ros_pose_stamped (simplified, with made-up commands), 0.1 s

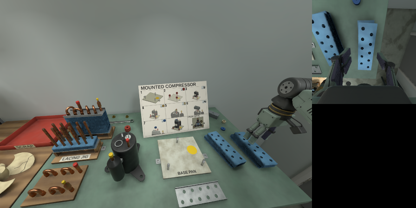R 683 -328 106, 1 1 -100, 42 -91 -1, 72. Base. Head 17 33. Camera 242 26 492, 81 24 -54, 29 -96 0
pose: {position: {x: 0.6829, y: -0.3280, z: 0.1060}, orientation: {x: -0.977, y: -0.213, z: -0.008, w: 0.006}}
gripper: {position: 0.0715}
base: {forward: 0.0000, left: 0.0000, turn_left: 0.000}
head: {pan: 0.294, tilt: 0.567}

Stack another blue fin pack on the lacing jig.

pose: {position: {x: 0.6828, y: -0.3343, z: 0.0930}, orientation: {x: -0.982, y: -0.191, z: -0.003, w: -0.001}}
base: {forward: -0.0002, left: -0.0001, turn_left: 0.000}
head: {pan: 0.291, tilt: 0.568}
